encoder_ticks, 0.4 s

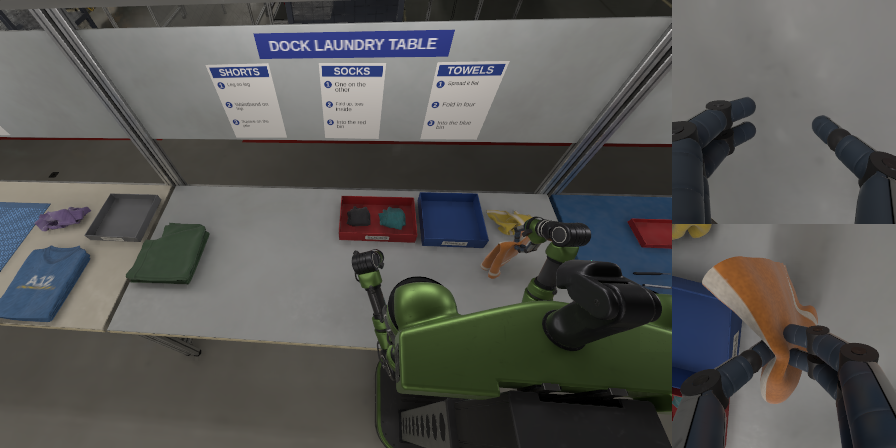R joints 9 13 140 21 -109 167, 479 -242 233, 10 3 -99, -94 -31 -10, 5, tips 0 -13 145, 12 8 146, -12 8 146. L joints 24 -9 135 32 -98 139, 395 301 89, 0 0 -100, 87 -49 0, 47, tips 0 33 146, 12 -32 147, -12 -31 147. Torso joints 577. Base. Camera -129 355 1248, 55 8 -83, 7 -100 -5
2153,2194,3636,2282,812,3946,5,0,-13,145,12,8,146,-12,8,146,2326,1944,3585,2408,931,3624,47,0,33,146,12,-32,147,-12,-31,147,577,0,0,2048

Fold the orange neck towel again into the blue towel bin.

2068,2284,3577,2351,816,3936,0,0,11,132,12,-10,137,-12,-10,137,2327,1943,3585,2408,931,3624,47,0,33,146,12,-32,147,-12,-31,147,577,0,0,2048
